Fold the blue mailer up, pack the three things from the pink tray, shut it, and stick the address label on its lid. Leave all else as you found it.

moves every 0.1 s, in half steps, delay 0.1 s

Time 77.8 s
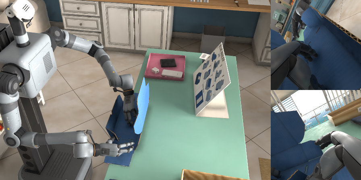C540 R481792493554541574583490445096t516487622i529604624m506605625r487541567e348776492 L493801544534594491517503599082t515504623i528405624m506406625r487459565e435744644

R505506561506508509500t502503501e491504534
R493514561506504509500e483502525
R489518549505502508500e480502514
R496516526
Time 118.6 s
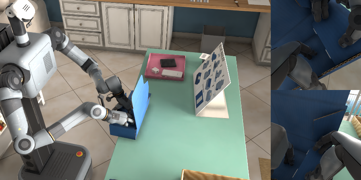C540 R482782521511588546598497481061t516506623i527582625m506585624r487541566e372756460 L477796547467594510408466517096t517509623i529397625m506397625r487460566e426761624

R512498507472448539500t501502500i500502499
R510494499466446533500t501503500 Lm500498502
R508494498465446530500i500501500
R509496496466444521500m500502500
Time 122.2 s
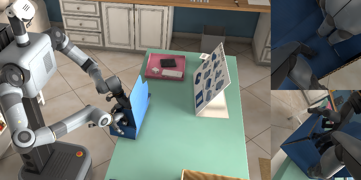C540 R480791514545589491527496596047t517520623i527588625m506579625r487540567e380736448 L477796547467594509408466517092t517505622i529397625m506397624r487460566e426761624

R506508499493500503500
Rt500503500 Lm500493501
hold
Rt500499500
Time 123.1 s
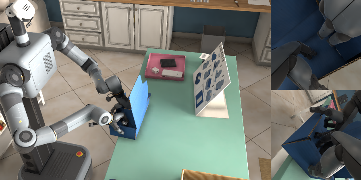C540 R480792514544589488527500596042t517524623i527586625m506578624r487541565e382736449 L477796547467594509408466517092t517505623i529397625m506397625r487460566e426761624

R506506499499500502500t501507499i500496500m500496499
Rt501509498i500496500m500495499r500500499
R506506499497500501500t501510498i500496500m500494499r500500499
R506506499496500502500t501511498i500496500
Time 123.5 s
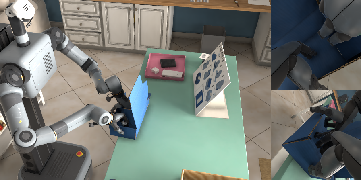C540 R480792513544589487527500596039t516525623i527584625m506576624r487541563e382736449 L476796547467594510408466517093t517505623i529397625m506396624r487460566e426761624

Rt501512498i500496500m500494499r500501499
R506504501499502502500t502513497i500495499m500494498r500501499
R506504501499502502500t502514497i500495500m500493499r500500499
R506506501496500502500t502515496i500495499m500493498r500500499
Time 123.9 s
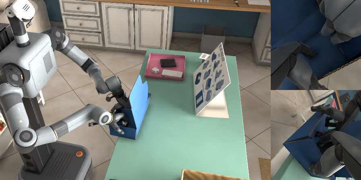C540 R480792513544589485527503596032t516528623i527579625m506573624r487541562e382736449 L476796547467594510408466517093t517506622i529397625m506396624r487460566e426761624

R506506499t502516496i500496500m500493499r500500499
R504506498496500502500t502517495i500496499m500493498r500500499
R505506496493500503500t502517495i500496500m500492498r500500499
R505506496493500503500t502517495i500494499m500492498 Lm500492502
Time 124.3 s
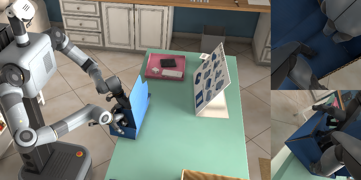C540 R480792512543589482527506596023t516533622i526575624m506569624r487541561e382736449 L476796547467594510408466517093t517506622i529397625m506396624r487460566e426761624

R503506495496500502500t503516495i500494500m500491498r500501499
R503508495t503517494i500494499m500490497
R502508492504500500500t503518494i500493499m500488497r500501499 Lm500492501
R502508489510500499500t503519493i499492498m500487496r500500499
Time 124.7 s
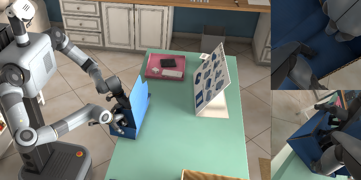C540 R480792511542588480527509596018t516536622i526572624m506568624r487542559e383735449 L477796547467594509408466517092t517505622i529397625m506397625r487460566e426761624

R501508487514500499500t503520492i499491498m500486495r500500499 Lm500492500
R503508488515500498500i499490498m500485494r500500499
R502508485514502497500t504520492m500484494
R500508484511502497500
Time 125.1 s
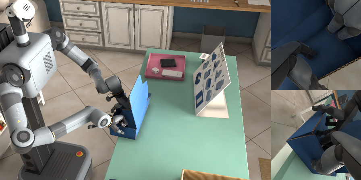C540 R479793510545589489526499596015t516539621i526572624m506568625r487542558e379735447 L477796547467594509408466518092t517505622i529397625m506397625r487460566e426761624

Rt505520492i499488497m500482493r500500499
hold
R505506489501502503500i499487497m500480492
hold
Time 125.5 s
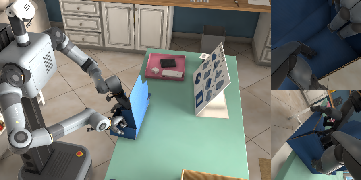C540 R479793509546588493526493596013t516541621i526571624m506569625r487542557e377735446 L477796547467594509408466518092t517505622i529397625m506396624r487460566e426761624

R504506490
Lm500492501
hold
R504506493
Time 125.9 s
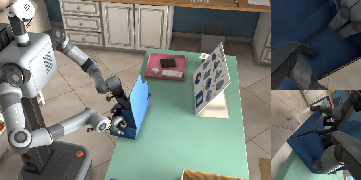C540 R479793509546589494527493596010t516542621i526569624m506567625r487542557e377734446 L477796547467594509408466518092t517505622i529397625m506396624r487460566e426761624

R504506493499500502500 Lm500491500
R505506496493500503500
R506506499488502504500
R505506503485502505500
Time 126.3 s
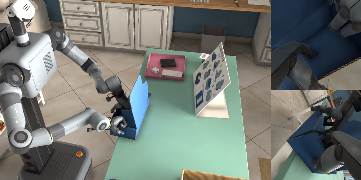C540 R479793509546589492526495596008t516543621i525567624m506566624r487542557e378734446 L476796547467594509408466518093t517505622i529397625m506396624r487460566e426761624

R507506504485502505500t505519492i499491498m500483493r500501499
R507506507485500505500
R506506509487500506500
R505508503498500503500t504522490 Lm500492501
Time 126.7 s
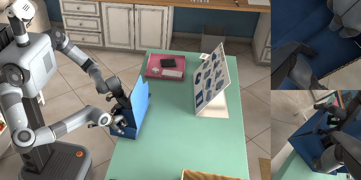C540 R479793510543588482527507596004t517542621i525563623m506562623r486543556e381735448 L476796547467594510408466517093t517505622i529397625m506396624r487460566e426761623

R504508498508500498500
R503508495514500497500
R502508492515500498500 L492538505
R502508489515502498500 L492538502
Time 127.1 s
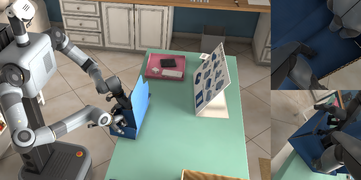C540 R479793510544589484527504596004t516542622i525563623m506561623r486543556e380735448 L476796547467594510408466517093t517506622i529397625m506396624r487460566e426761624

R502506489515502498500
R504506490510500499500 Lm500492502
Rt505520491i500493497m500483492 L492536505
hold
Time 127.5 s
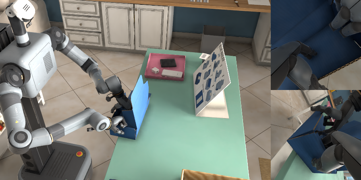C540 R479793509546589493527494596004t516544621i525564623m506563624r486543556e378734446 L476796547467594509408466517093t517506622i529397625m506396624r487460566e426761624

R504506493 L492538505
hold
Lm500491500
hold
Rt504516493i500493498m500484493
R505506496t502507497i500497499m500493497
R506506501499502502500t500499500i500501500m500499500
R509506505t500501500i500500499m500499500
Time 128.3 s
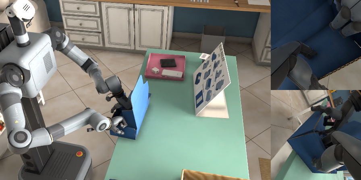C540 R479793509546589493526494596005t516543621i525565623m506564624r486543556e378734446 L476796547467594509408466518093t517505622i529397625m506396625r487460566e426761624

R509506508499500502500t500501500i500499500m500499500
R507506507499500502500 Lm500492500
hold
Rt501505499i500498500 Lt501500501
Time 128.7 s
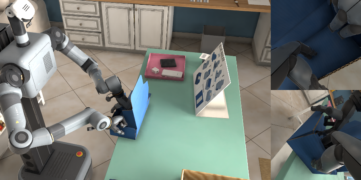C540 R479793510545589492527495596008t515540622i525564623m506564625r486543556e378735447 L476796547467594510408466517093t517505622i529397625m506396625r487460566e426761624

R508504502t502506498i500497500 Lm500492500
L492538505t501499500
Rt502507497
Rt502508497i500497499 Lt500498500
Rt502509497 L493538503m500493501
R506508501
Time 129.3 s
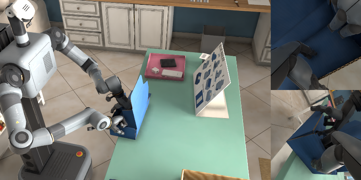C540 R479793510545589492527495596007t515540622i525562623m506564624r486543556e378735447 L476796547467594510408466517093t518506623i529397625m506396624r487460566e426761624

R506514501t502510496i500497499 Lt499499500
R508520502t502511496
R508524502t503511496i500497499
R506528501i500497499 Lm500493502
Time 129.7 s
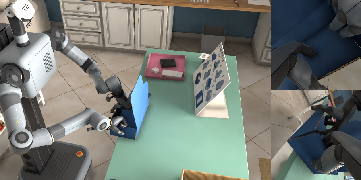C540 R479794510546588492527495596006t515540622i525562623m506564624r486543556e378736447 L476796547467594510408466517093t518505623i529397625m506395624r487460566e426761624

R506534501t503512496 Lm500494502
R506538501t503513496i500497500m500499500 Lt500503501
R506540501i500497500m500498500 Lt500504501m500495502
R506542501t503515495
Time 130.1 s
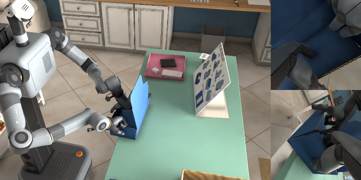C540 R480794510548588492527494596006t515540622i525561623m506563624r486543556e378736447 L476796547467594509408466517096t517508623i529397625m506394624r487460566e426761624

R504544500t504516494i500497499 Lt500501500m500496502
R504544500 Lm500497501
Rt504517494r500499501
Rt504518493 Lm500498501
Rt504519493r500499502
Rt504519492m500499499 Lm500499502
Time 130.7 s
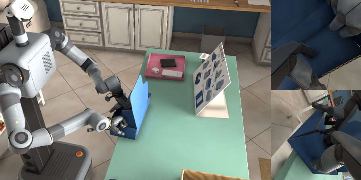C540 R480794510548587492527494596006t515540622i525561623m506562625r486543555e378736448 L476796547467594509407466517096t517511622i529397625m506394624r487460566e426761624

Rt503511496i500499500m500495498r500497510 L498514503501502514500t500499500i500498500m500498502
Rt504519493i500494499m500490496r500498508 L498470508498502508500
Rt505527487i499489496m500486493r500500504 L503428514488504493500t500501500
Rr500502501 L510398525477508472500m500503499
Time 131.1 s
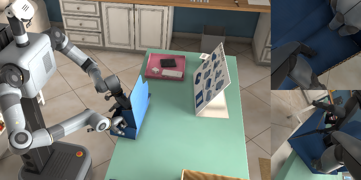C540 R480794510548587492527494596005t516540622i525561623m506561624r487540558e378736447 L474793548467594509408465518096t517510623i529397624m506391626r487460566e426762625

R504544500m500486494r500502500 L522402525473508460500
Rr500501500 L544412516475506457500
Rm500487494 L568430497480504460500m500501499e508484529
L589450482487502464500
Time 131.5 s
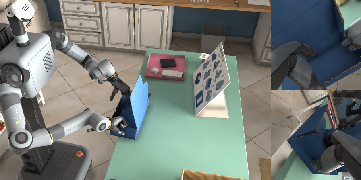C540 R480794510548587492527494596004t515540622i525560623m506560624r486543556e378736447 L478774551489599495404491526096t517511622i529397624m506394625r487460566e423761635

L596474474490500470500
L591498474492500479500
L585514480493500484500
L579522485494500487500m500498500
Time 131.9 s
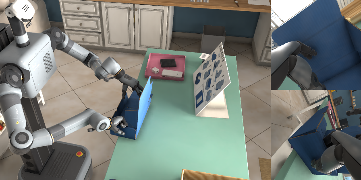C540 R480794510548587492527494596004t515540622i525560623m506560624r486543556e378737448 L497764547515598485406519527096t517511622i529397624m506397625r487460566e428757634

L549520511491500495500
L503514556485498509500
L470510592481498519500m500497500e448508581
L457506600481498523500
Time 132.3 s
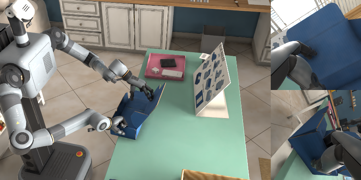C540 R480794510548587492527494596004t515540622i525560623m506560624r486543556e378737448 L505766550518596478406523525096t517511622i529397625m506396625r487460566e426758636

R501534498 L460508600480498525500
R501516498 L467514600475498525500m500501500
R501508498500498507500 L480522605468498525500m500501500
R501508498500492504500 L497530608462496524500
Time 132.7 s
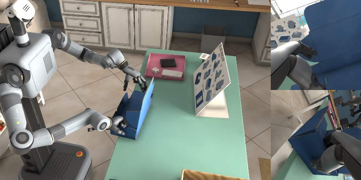C540 R480794510547588492527495596004t515540622i525560623m506560624r486543556e378736447 L496767571502593463403511521096t517511622i529397625m506394625r487460566e412759654

R501508498499488502500 L508536610457494521500
R502508497501486503500 L516542608455494517500
R501508498501488503500 L516534585464494513500
L510516541
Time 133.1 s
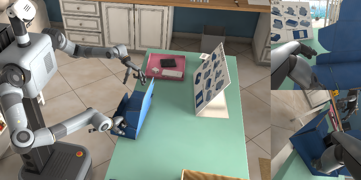C540 R480794510546589495520495598004t516541622i525561623m506560624r486543557e380734447 L496774593491576436401502516096t517511622i529397625m506395625r487460566e396758664

L503504507496500502500
R500508500 L501502498500500500500
hold
hold
